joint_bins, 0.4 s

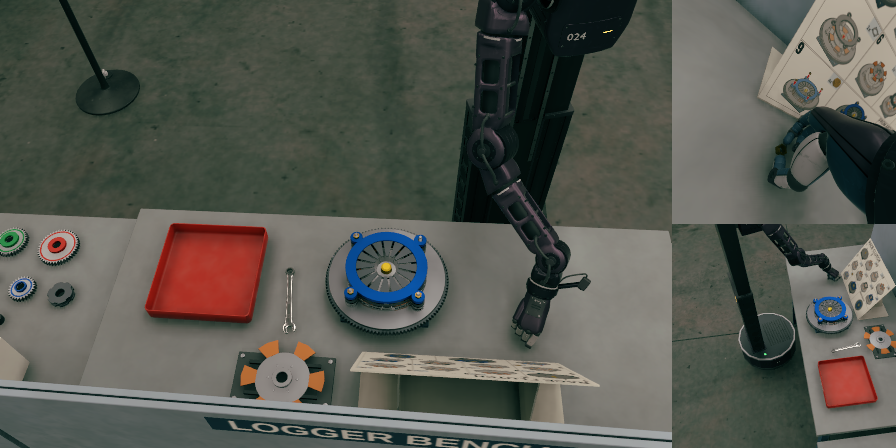R joints 26 12 -48 48 -13 -51 87, 508 -164 849, 0 0 -100, 82 -57 0, 10, tips 15 24 90, 14 55 91, 6 36 61, -8 34 54, -18 33 48. Torso joints 930. Base. Camera 1069 -588 2170, -58 3 -81, 15 99 -7

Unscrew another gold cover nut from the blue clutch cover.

121 141 133 172 137 100 115 46 128 128 128 128 129 128 128 128 128 128 128 128 128 128 129 128 128 128 128
